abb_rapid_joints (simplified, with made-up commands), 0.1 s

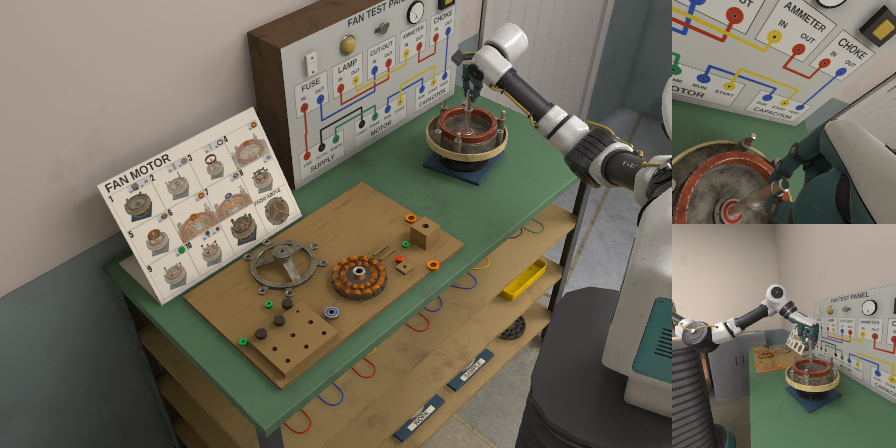R joints 41 50 71 19 -81 31, 505 -664 205, 4 -5 -100, 64 -77 6, 0, tips 16 36 124, 22 58 126, 7 45 63, -10 43 56, -22 41 51. Torso joints 345. Base. Camera 122 766 1098, 36 -65 -67, -89 -45 -4
MoveAbsJ [40.5,49.6,71.4,19.1,-80.8,31.3], v10, fine, tool0;
g_MoveTo 0.5;
Set_thumb [15.7,35.9,123.7];
Set_index [22.0,57.6,126.2];
Set_middle [6.6,45.1,63.1];
Set_ring [-10.0,43.0,55.8];
Set_little [-21.8,41.2,50.9];
Set_torso [344.7];
Set_base [0.0,0.0,0.0];

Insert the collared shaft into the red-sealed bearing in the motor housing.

MoveAbsJ [39.6,49.2,70.5,19.3,-79.8,31.4], v80, fine, tool0;
g_MoveTo 0.0;
Set_thumb [18.0,54.0,117.0];
Set_index [19.7,37.1,117.7];
Set_ring [-10.2,43.3,55.7];
Set_little [-21.6,41.7,50.9];
Set_base [-0.1,0.1,0.0];
